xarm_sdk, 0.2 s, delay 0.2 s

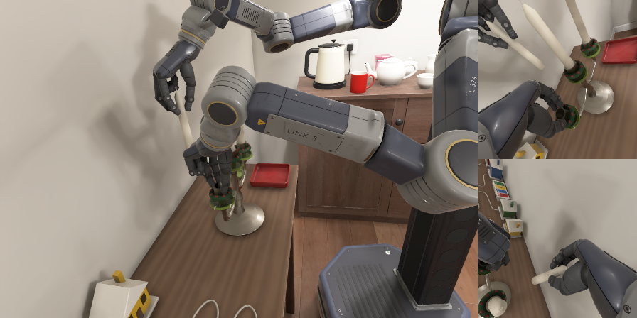R 630 123 1104, 0 0 -100, 89 46 0, 11, tips 15 32 125, 24 58 125, 6 58 126, -10 41 61, -21 40 55. L 550 242 969, -1 0 -100, -59 81 1, 21, tips 13 -29 124, 24 -64 125, 7 -65 125, -9 -40 61, -21 -40 55. Base. Camera 465 731 1288, 7 -88 -48, -99 -2 -11
right.set_servo_cartesian([629.7, 122.7, 1103.7, 179.9, 0.2, 117.7])
right.set_gripper_position(96)
right.move_thumb(15.3, 32.2, 124.5)
right.move_index(24.1, 57.7, 125.4)
right.move_middle(5.8, 58.2, 125.7)
right.move_ring(-9.7, 41.3, 61.4)
right.move_little(-21.2, 40.0, 55.4)
left.set_servo_cartesian([550.4, 241.9, 968.9, 179.6, -0.1, -144.1])
left.set_gripper_position(184)
left.move_thumb(13.2, -28.6, 124.5)
left.move_index(23.5, -64.2, 125.3)
left.move_middle(6.6, -64.6, 125.0)
left.move_ring(-9.4, -40.4, 61.1)
left.move_little(-20.9, -40.0, 55.0)
base.move(0.0, 0.0, 0.0)

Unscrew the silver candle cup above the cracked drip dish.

right.set_servo_cartesian([629.9, 122.7, 1104.0, 179.9, 0.1, 117.7])
right.set_gripper_position(0)
right.move_thumb(14.9, 36.1, 123.6)
right.move_index(23.1, 56.0, 125.0)
right.move_middle(5.7, 55.7, 124.7)
right.move_ring(-9.8, 41.4, 61.3)
right.move_little(-20.9, 39.9, 55.3)
left.set_servo_cartesian([551.1, 240.6, 969.2, 179.6, -0.1, -94.5])
left.set_gripper_position(51)
left.move_thumb(17.3, -41.4, 121.5)
left.move_index(22.7, -59.4, 124.2)
left.move_middle(6.5, -59.6, 123.5)
left.move_ring(-9.6, -41.4, 57.3)
left.move_little(-21.1, -40.9, 52.4)
base.move(-0.1, 0.1, 0.0)
